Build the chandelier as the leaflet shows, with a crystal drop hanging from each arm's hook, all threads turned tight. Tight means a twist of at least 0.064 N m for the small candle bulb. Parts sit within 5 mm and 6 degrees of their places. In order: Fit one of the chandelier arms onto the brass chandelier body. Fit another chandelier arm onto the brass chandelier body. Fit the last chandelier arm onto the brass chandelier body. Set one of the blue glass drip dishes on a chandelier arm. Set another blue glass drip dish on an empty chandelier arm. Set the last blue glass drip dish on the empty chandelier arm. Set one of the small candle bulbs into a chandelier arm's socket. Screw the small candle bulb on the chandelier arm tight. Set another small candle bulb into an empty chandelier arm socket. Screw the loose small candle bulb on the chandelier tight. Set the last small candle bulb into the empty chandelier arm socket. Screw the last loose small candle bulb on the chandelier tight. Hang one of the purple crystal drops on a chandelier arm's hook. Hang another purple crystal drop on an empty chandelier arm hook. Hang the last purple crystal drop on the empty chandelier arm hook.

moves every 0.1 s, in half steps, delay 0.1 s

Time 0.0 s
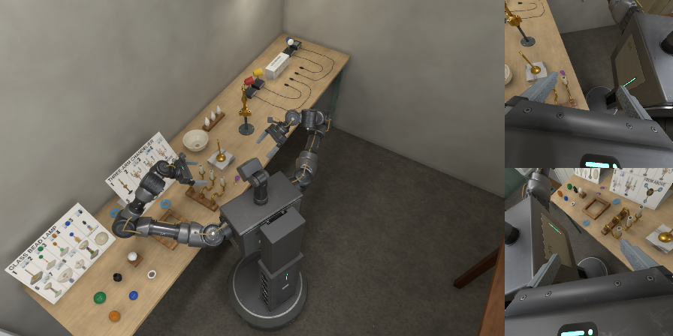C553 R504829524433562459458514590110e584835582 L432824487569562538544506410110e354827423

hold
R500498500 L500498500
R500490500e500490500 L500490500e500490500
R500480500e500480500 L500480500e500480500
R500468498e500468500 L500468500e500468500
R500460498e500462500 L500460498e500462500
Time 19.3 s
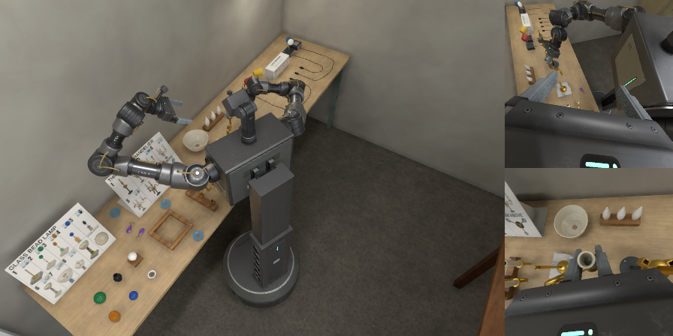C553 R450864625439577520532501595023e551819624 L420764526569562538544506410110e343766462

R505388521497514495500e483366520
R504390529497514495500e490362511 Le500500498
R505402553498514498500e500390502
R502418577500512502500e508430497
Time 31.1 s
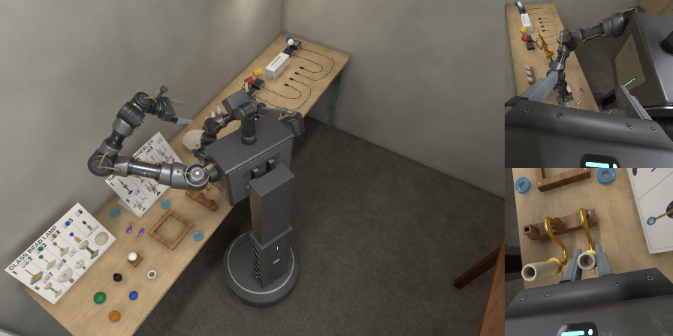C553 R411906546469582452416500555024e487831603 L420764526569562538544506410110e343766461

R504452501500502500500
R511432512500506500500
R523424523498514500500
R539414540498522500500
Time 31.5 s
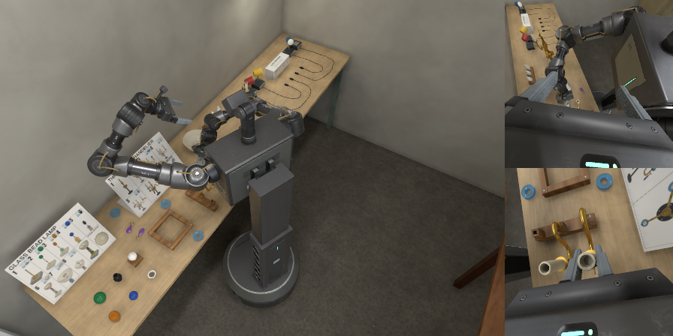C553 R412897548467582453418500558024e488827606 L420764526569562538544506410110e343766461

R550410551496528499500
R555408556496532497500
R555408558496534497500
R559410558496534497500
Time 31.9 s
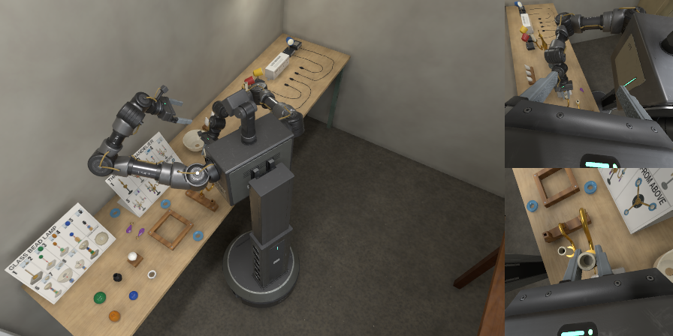C553 R424876560458582460434503575024e505816619 L420764526569562538544506410110e343766461

R559414558494534497500
R562420563494536497500
R569426568494536497500
R575436573496536497500
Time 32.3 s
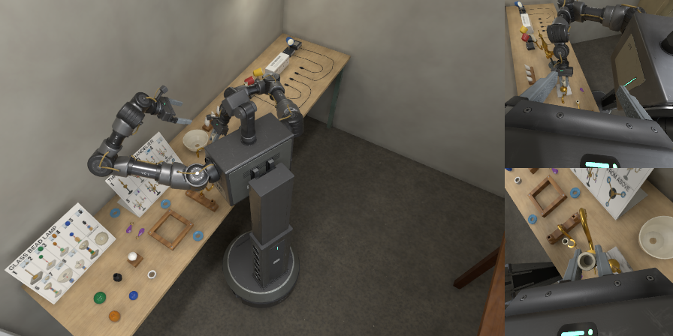C553 R434862570451581468452506587024e518808624 L420764526569562538544506410110e343766461

R580444576497536495500e606450519
R582456576495538495500e608454511
R586466578495538495500
R590478579495538495500
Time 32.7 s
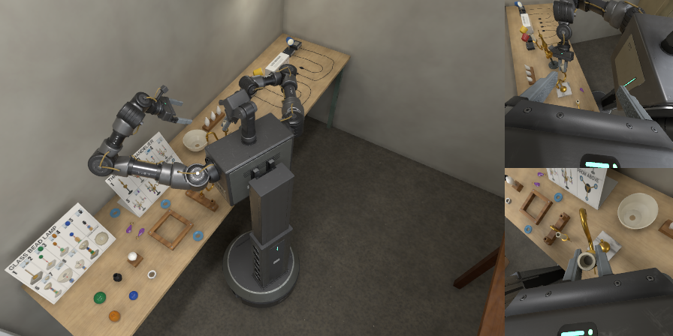C553 R451851585446582479476509597024e539798628 L420764526569562538544506410110e343766461

R592484581495536495500
R594494581495536495500
R596500582497536495500
R594502579497536495500e610488465
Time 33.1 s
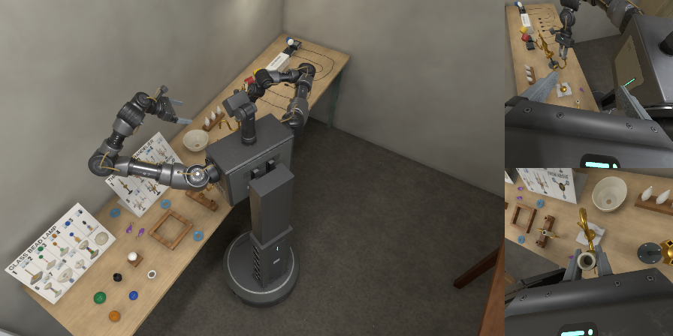C553 R469849602445583490502513599024e563796625 L420764526569562538544506410110e343767462

R590500577497536495500e600488465
R584500576497534495500
R579506571499532496500
R569510570505530495500
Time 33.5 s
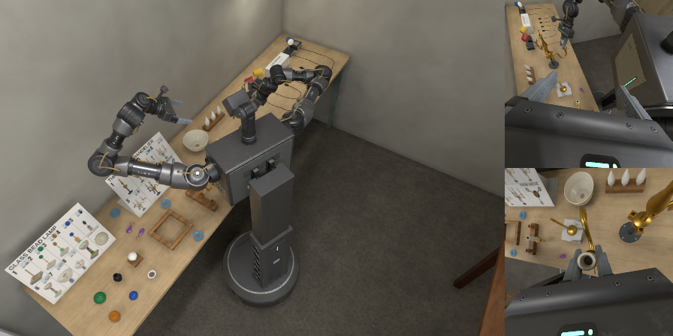C553 R487849617446584501526515595024e583794618 L420764526569562538544506410110e343766461

R558514566509528495500
R546518561513524496500
R537518556515522496500
R530518548515520496500
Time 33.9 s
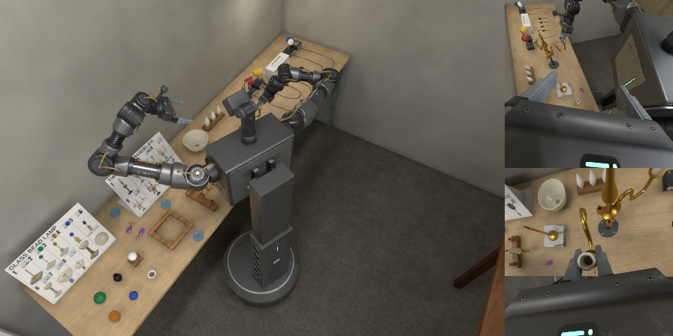C553 R500853631451585518545507589024e594795612 L420764526569562538544506410110e343766461

R525518540513516496500
R518526529508512497500
R513532520506508499500
R509534511
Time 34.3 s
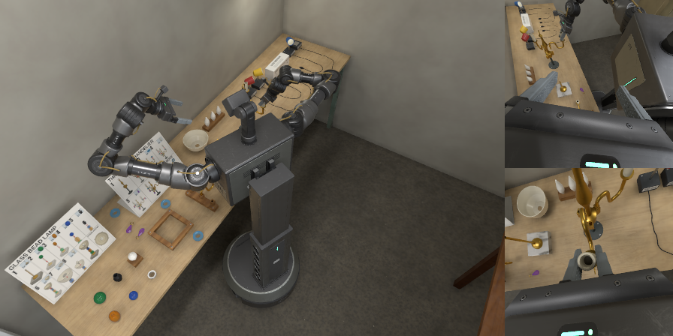C553 R503857638455585527553501585024e595796611 L420764526569562538544506410110e343766461

R504528503
R500522498
R498514498
R498508500
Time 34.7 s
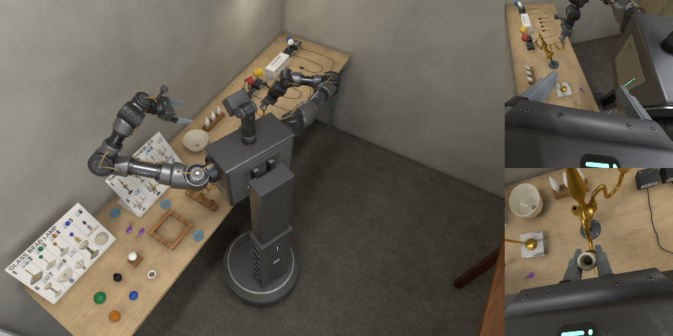C553 R504863638455585528554500584024e595799610 L420764526569562538544506410110e343766461

hold
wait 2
R500500498
R500506498500502500500
R500510498
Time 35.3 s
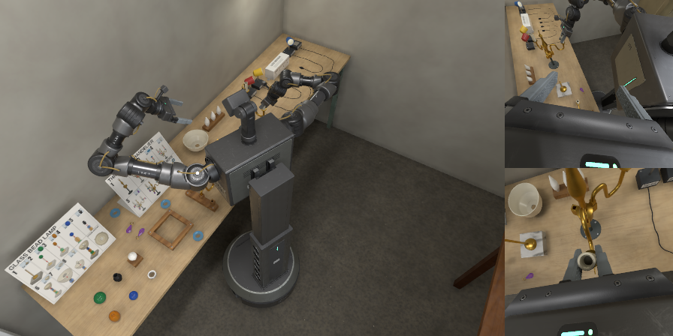C553 R504863639455585528554500584024e595799610 L420764526569562538544506410110e343766461

R500512500
R500510500500502500500
R500510500
R500510498
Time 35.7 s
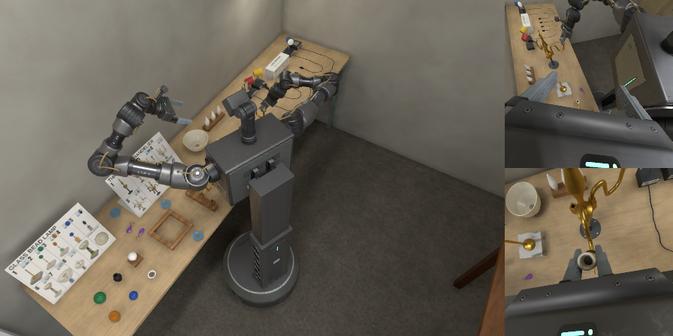C553 R504866638456585529555500584024e595800611 L420764526569562538544506410110e343766461

R500512498
R500512498
R500512500
R500512500
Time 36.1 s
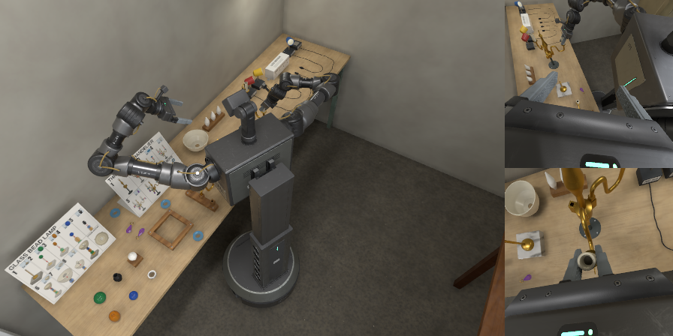C553 R504868638456585529555500583024e595801611 L420764526569562538544506410110e343766461

R500512500
R500510500
R500510500
R502512500
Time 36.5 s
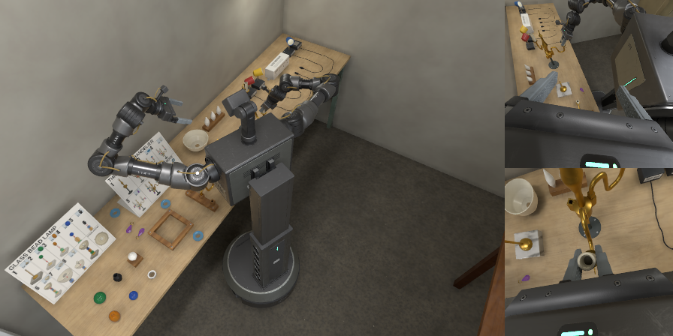C553 R504871638456585529555500583024e595802611 L420764526569562538544506410110e343766461

R502512500
R502512500
R500508500
hold
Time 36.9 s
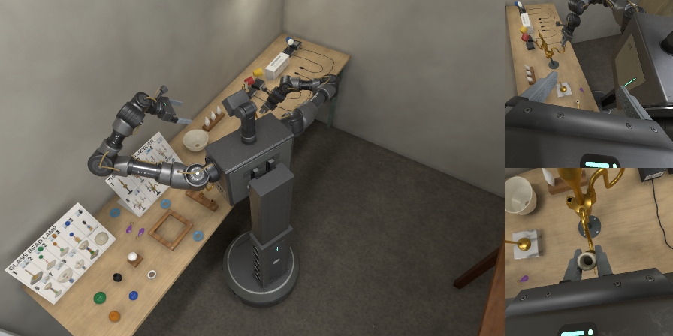C553 R504873638456585529555500584024e595803610 L420764526569562538544506410110e343766461

hold
R500500500500500498522
hold
hold
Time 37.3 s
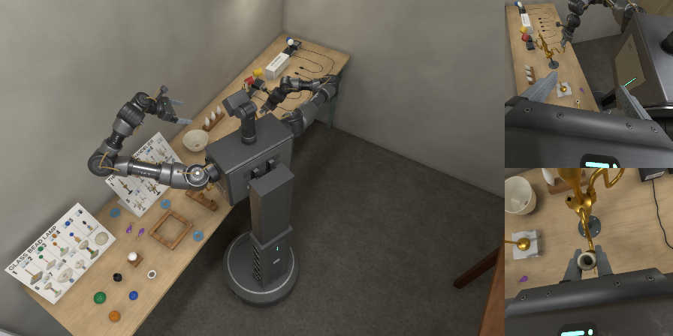C553 R504874638456585529555500584025e595803610 L420764526569562538544506410110e343766461

hold
hold
hold
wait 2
R509480493
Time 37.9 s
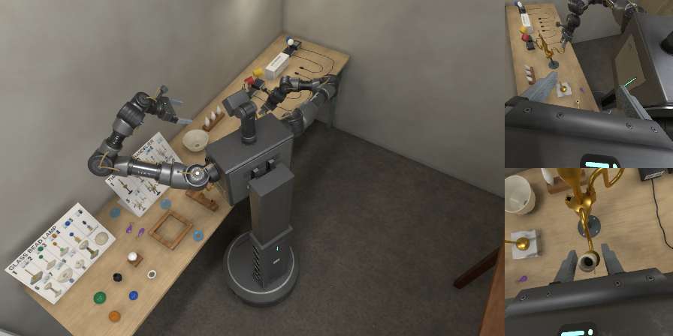C553 R504874638456585529555500583046e595803611 L420764526569562538544506410110e343766461

R518460486
R519442480500498500500e522466489
R507436475500492500500e511466493
R468444465498480498500e477480517
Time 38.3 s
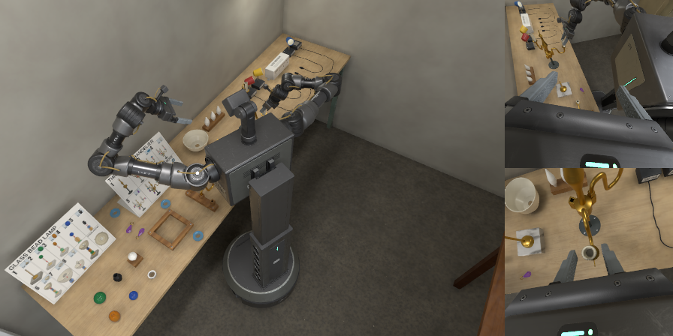C553 R507863635455585528553500585046e598798609 L421764526569562538544506410110e343766461

R427462458499470496500
R397474456499462496500
R389480453499460494500
R392482449499458496500
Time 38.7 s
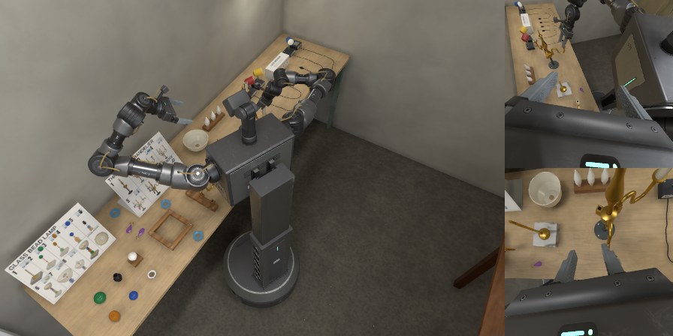C553 R490857626453586517532499595046e583797618 L420764526569562538544506410110e343766461

R399486444500458498500
R405492441500458500500e403494533
R408498437500458500500
R412506435500458500500
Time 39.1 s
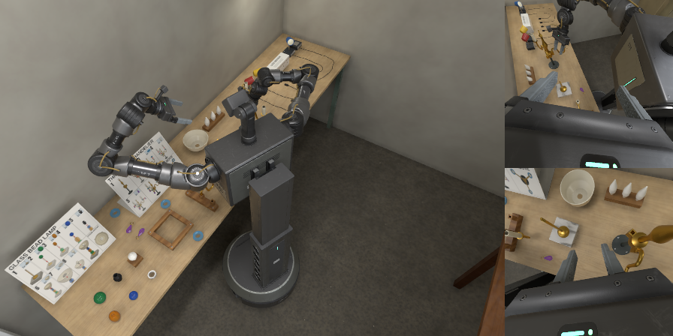C553 R472855616451587504506499600046e568796624 L420764526569562538544506410110e343766462

R416510434500458502500
R423514429500458502500
R429516426500458502500
R440518421500460500500
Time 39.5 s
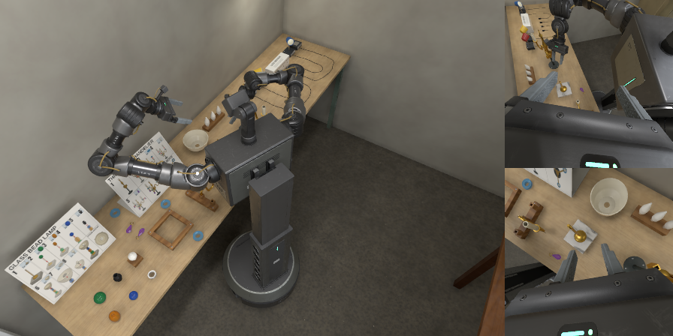C553 R455858603452587490477499597046e549798628 L420764526569562538544506410110e343766462

R447520418500460500500
R455522417502458498500
R461522418502458498500
R465524416502458498500
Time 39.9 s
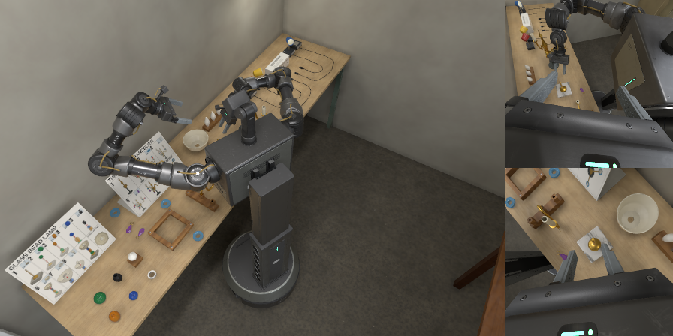C553 R445862586457587477450498587046e532802628 L420764526569562538544506410110e343766462

R467524415500458498500e420508483
R469524415500460498500
R469524417502460498500
R469526417502458498500
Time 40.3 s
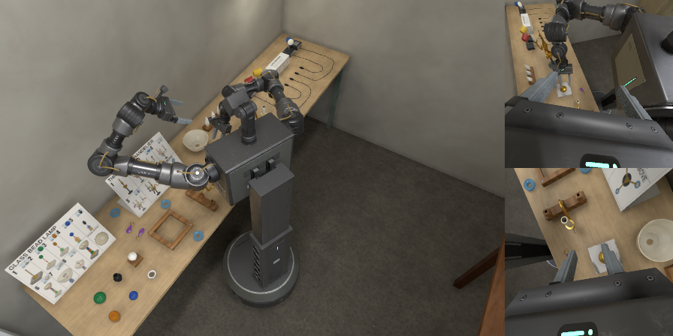C553 R438867569467588467428499569046e516804624 L420764526569562538544506410110e343766461

R471524417503458496500
R473530416505460497500
R477538414506462497500
R486558423508468497500
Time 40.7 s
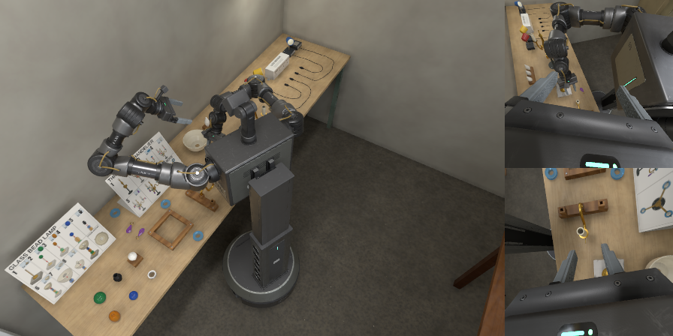C553 R432873553479590461411499545046e497806617 L420764526569562538544506410110e343766461

R497572437510474497500
R502570458
R501552480
R501528496500500500500
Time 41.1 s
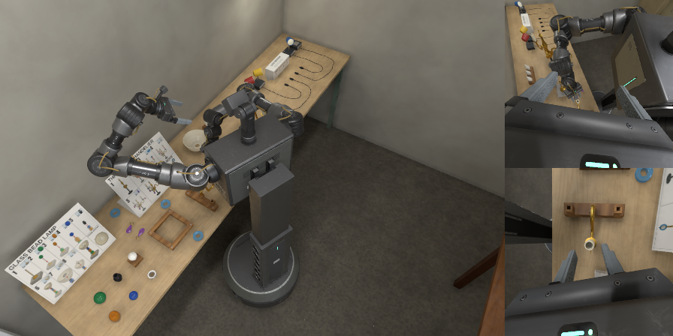C553 R431886541487592463405499531046e485812608 L420764525569562538544506410110e343766461

R502512502
hold
hold
hold
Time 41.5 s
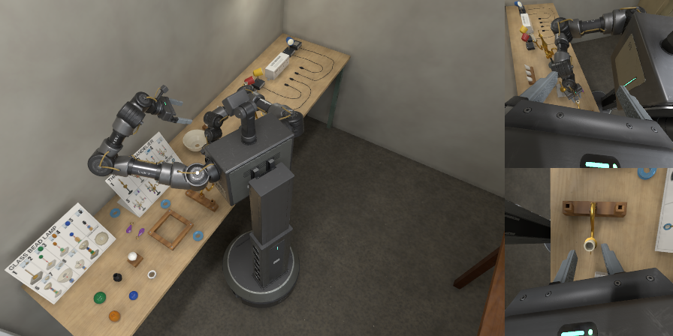C553 R431888541487592463405499531046e484815607 L420764526569562538544506410110e343766461

R499516496
R497532492
R496548487
R494550487
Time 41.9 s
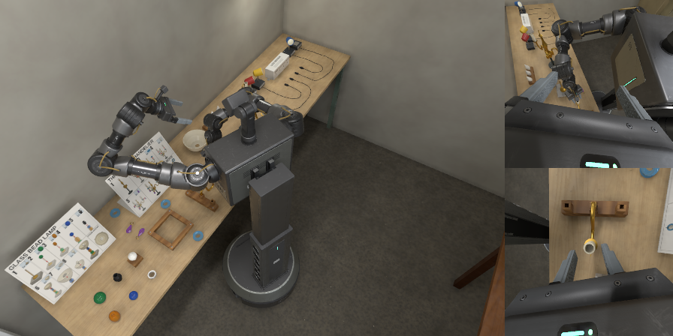C553 R430893540487592463405499531046e484817606 L420764526569562538544506410110e343766461

R496554487
R496552487
R498548488
R497538492
